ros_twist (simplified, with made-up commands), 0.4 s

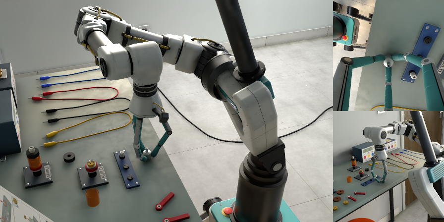R 430 44 14, 0 0 -100, 97 -24 0, 20, tips 0 -16 199, 14 8 199, -14 8 199. Camera 668 879 766, -27 -77 -57, -94 33 0

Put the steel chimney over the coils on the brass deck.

twist: {linear: {x: 0.017, y: 0.003, z: 0.050}, angular: {x: 0.00, y: 0.00, z: 0.15}}
gripper: {position: 0.005}
thumb: {thumb_x: 0.000, thumb_y: 0.000, thumb_z: 0.000}
index: {index_x: 0.001, index_y: 0.003, index_z: 0.001}
middle: {middle_x: 0.000, middle_y: 0.000, middle_z: 0.000}
